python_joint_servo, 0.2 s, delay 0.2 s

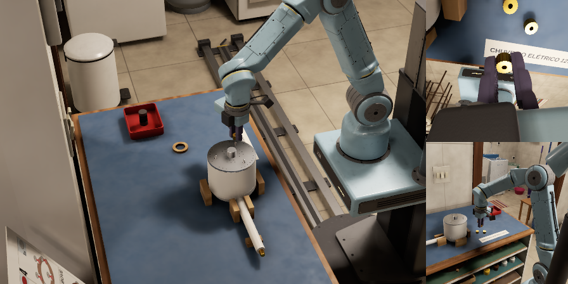R joints 7 18 23 108 -26 66 -21, 492 91 975, 0 0 -100, 39 -92 0, 15. Torso joints 428. Camera 911 1550 2172, -18 -76 -62, -97 26 -3
arm.servo_j([0.119, 0.306, 0.402, 1.882, -0.453, 1.148, -0.369])
arm.gripper.move(0.015)
torso.move(0.428)

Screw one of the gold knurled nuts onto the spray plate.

arm.servo_j([0.258, 0.271, 0.595, 1.721, -0.566, 1.416, -1.140])
arm.gripper.move(0.000)
